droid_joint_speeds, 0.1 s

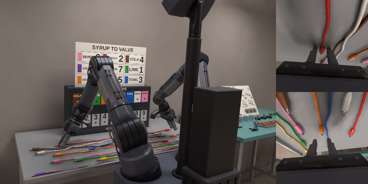R joints -12 28 -7 114 -55 63 139, 402 -302 64, -5 -52 -85, 100 -9 0, 29. L joints -13 46 -24 91 -47 52 119, 516 347 16, 0 53 -85, -100 0 0, 29. Torso joints 501. Base. Camera -673 622 475, 85 -51 -14, -51 -86 5

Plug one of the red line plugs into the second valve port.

[0.00, 0.00, 0.00, 0.00, 0.00, 0.00, 0.00, 0.73, 0.02, 0.01, 0.03, -0.04, 0.04, 0.05, -0.06, 1.00, 0.000, 0.000, 0.000, 0.00]
